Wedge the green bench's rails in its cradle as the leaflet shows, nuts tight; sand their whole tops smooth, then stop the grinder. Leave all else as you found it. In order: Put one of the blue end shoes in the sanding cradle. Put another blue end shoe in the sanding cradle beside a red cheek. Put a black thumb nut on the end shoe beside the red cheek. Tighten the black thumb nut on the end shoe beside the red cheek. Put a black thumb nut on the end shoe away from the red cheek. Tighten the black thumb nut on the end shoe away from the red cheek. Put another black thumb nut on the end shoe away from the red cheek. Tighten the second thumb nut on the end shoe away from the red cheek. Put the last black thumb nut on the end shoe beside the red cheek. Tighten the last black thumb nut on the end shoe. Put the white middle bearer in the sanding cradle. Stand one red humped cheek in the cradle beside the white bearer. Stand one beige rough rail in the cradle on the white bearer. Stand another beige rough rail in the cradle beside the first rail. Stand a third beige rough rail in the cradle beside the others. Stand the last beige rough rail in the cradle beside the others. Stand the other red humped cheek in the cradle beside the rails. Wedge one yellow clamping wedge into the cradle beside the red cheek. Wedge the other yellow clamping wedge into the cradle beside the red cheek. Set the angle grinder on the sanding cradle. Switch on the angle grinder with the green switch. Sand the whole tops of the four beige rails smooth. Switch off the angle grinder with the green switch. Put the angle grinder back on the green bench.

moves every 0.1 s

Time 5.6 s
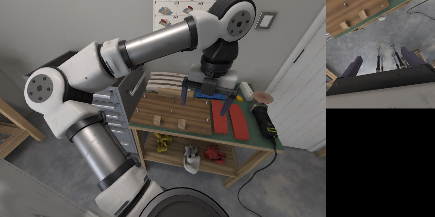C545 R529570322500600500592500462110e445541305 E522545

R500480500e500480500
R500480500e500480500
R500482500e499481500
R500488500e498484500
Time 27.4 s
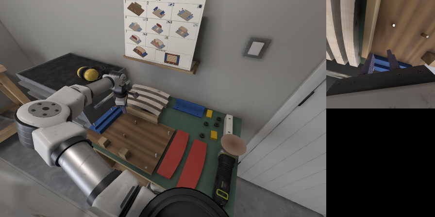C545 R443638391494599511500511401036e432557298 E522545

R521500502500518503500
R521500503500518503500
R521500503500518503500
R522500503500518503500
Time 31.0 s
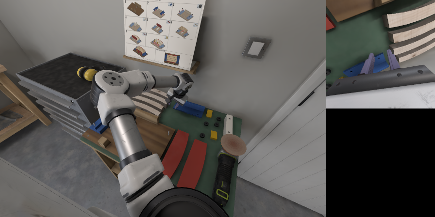C545 R515638398483594529419470550036e462553324 E522545

R522499503498517507500
R522500502498517507500
R522500502498518506500
R521500503498518507500
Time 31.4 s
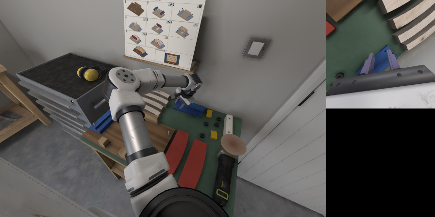C545 R526638399482593532441464572036e469553327 E522545

R521500504498517507500
R522500504498517507500
R521500504498517507500
R521499505498517507500
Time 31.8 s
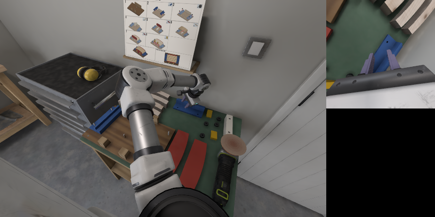C545 R535638401480592534466461585036e477554331 E522545

R521499506498517507500
R520500509498516508500
R519500511498516508500
R517500513498517508500
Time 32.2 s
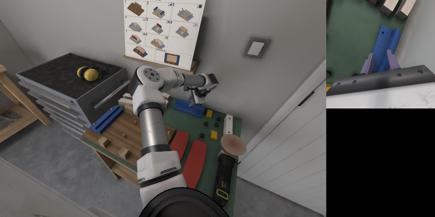C545 R544638405478591537493461592036e486555333 E522545

R515500515497517508500
R513501518497517507500
R510503519498516507500
R507508516498516508500
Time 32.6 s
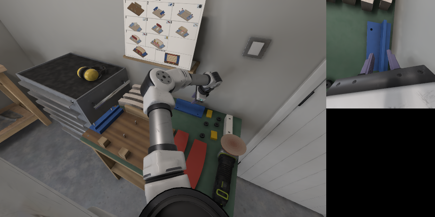C545 R549638412478589539520465592036e495559336 E522545

R505513512498516508500
R501519509498514507500
R498521507498511506500
R498515504
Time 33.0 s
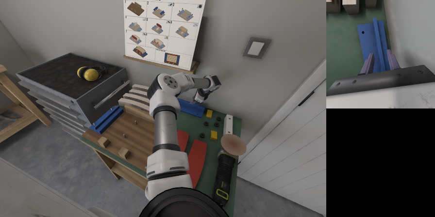C545 R550646416476588540542472586036e499564337 E522545

hold
hold
hold
R496510505
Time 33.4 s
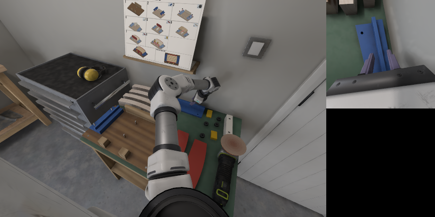C544 R550647417476588541543472586036e499565337 E522545

R493520509
R493521509
R496515507
R498508504
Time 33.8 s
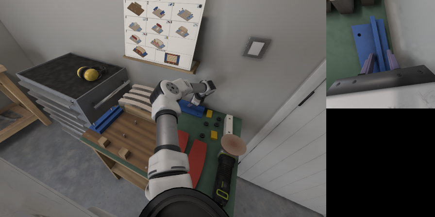C545 R547655420476588540543472586036e501571338 E522545

hold
hold
R500499500500501500464
hold
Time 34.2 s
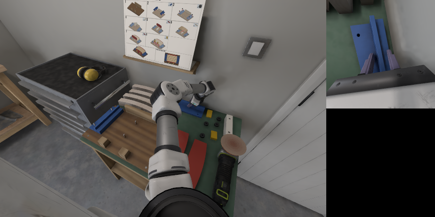C545 R547655421476588541543472586036e501571338 E522545

hold
hold
hold
hold
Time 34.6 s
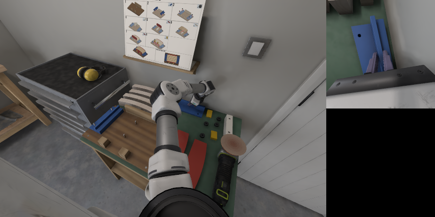C544 R547655421476588540544473586016e500571338 E522545

hold
R501502500
hold
hold
R502487498501498499500
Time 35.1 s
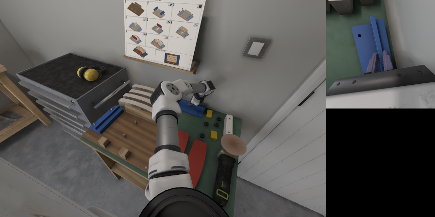C544 R547655420476588540544473586015e501571338 E522545

R503472493500495497500
R506469485499490495500
R506475476497485494500
R503478471496483494500
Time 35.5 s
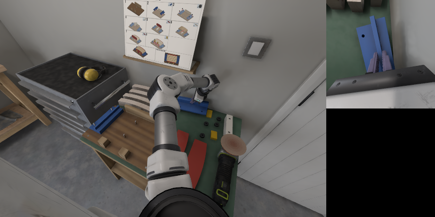C545 R549644414476591534530474592012e498564337 E522545

R496480469495483494500
R487483469495483494500
R480486471495482495500
R476489473495482496500
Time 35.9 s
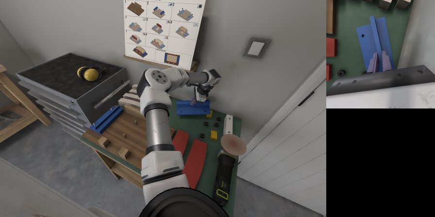C545 R544637401477595521504479598011e489557334 E522545

R474491475495482497500
R471492476495482497500
R470492477495482497500
R470492477495482498500
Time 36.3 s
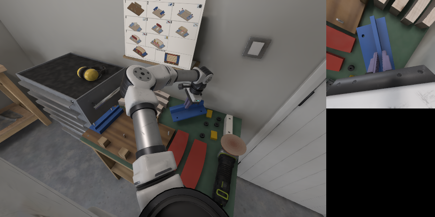C545 R533634390478597508477487596011e478553331 E522545

R471493476495482499500
R471493477495482500500
R471492477495482500500
R472492477495482500500e477497488
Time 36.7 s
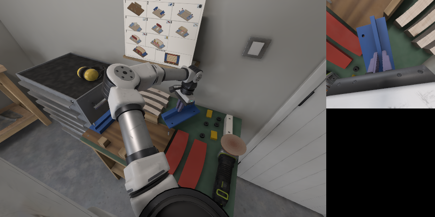C545 R520631380478597494451494587011e468549325 E522545

R472492477494482501500e474505488
R472493477494482501500e475504487
R472494476494482502500
R473495475495482503500
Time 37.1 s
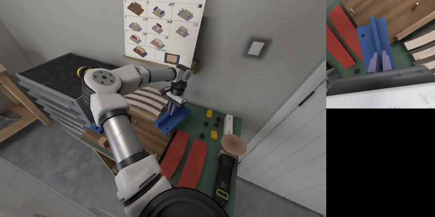C545 R508628370480596480430500571011e457550320 E522545

R474498474495483503500
R475501473494483503500
R476505471494484504500
R476511467496489503500
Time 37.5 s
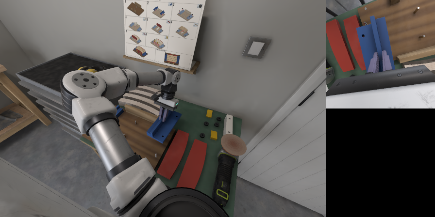C545 R497629359482593468414501551011e449548313 E522545

R477517464498494502500e473507478
R482522469e473520482
R488524479
R494516490
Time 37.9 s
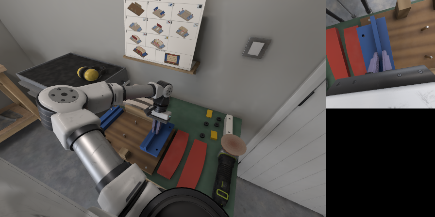C545 R488638346482592465411500546011e439553306 E522545

R499505497
hold
R500499500
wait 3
R499499500
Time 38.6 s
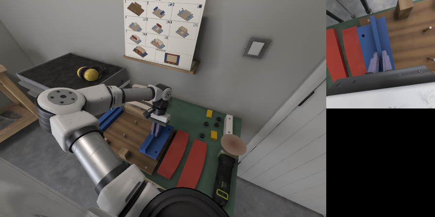C545 R488640345482592465411500546011e439554305 E522545

hold
hold
hold
R500500501
R500503501
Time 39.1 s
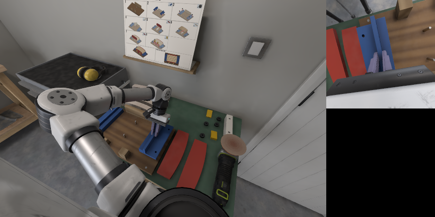C545 R487640345482592465411500546011e438554305 E522545

R500505501
R500505500
R500505500
R501505500
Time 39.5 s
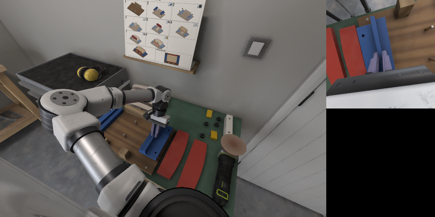C545 R487643345482592465411500546011e439555306 E522545

R501505500
R500505500
R500504500
R500504500
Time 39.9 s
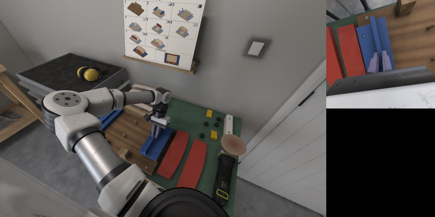C545 R488645345482592465411500546011e439557307 E522545

R500505500
R500505500
R500505500
R500505500
